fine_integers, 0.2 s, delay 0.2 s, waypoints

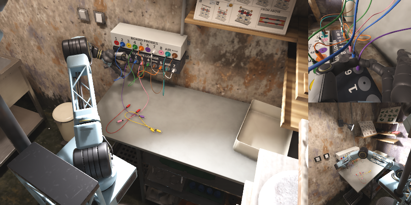R 793 372 239, 49 -78 -38, -7 40 -92, 0, tips 0 -15 158, 30 111 168, 0 8 159, -30 109 169. Base. Camera -249 -486 1239, 59 37 -72, 52 -85 -2
79293,37152,23882,-4704,22791,-14652,0,0,-1495,15823,3035,11097,16805,0,784,15891,-3034,10928,16910,0,0,0

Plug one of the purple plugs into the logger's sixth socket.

79521,37117,23958,-4676,22863,-14562,0,0,455,14508,3034,10092,17383,0,-1935,13870,-3034,10684,17106,44,0,-2
